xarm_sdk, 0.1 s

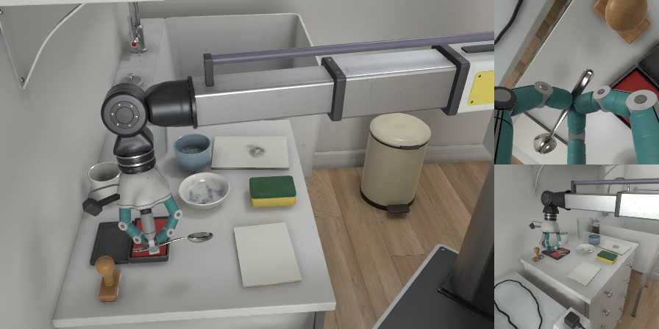R 716 -452 77, 12 23 -97, -57 -78 -26, 4, tips 0 -14 132, 5 4 132, -8 5 132. Camera 1058 67 699, -60 -53 -60, -66 75 -1
arm.set_servo_cartesian([716.4, -452.4, 76.9, -165.1, 2.1, -35.2])
arm.set_gripper_position(22)
arm.move_thumb(0.0, -13.7, 132.5)
arm.move_index(4.6, 4.1, 132.0)
arm.move_middle(-8.4, 4.8, 131.6)

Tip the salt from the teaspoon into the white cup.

arm.set_servo_cartesian([712.5, -439.9, 73.7, -168.9, 3.9, -39.4])
arm.set_gripper_position(0)
arm.move_thumb(0.0, -11.2, 130.4)
arm.move_index(0.9, 1.0, 128.9)
arm.move_middle(-5.8, 4.1, 129.8)
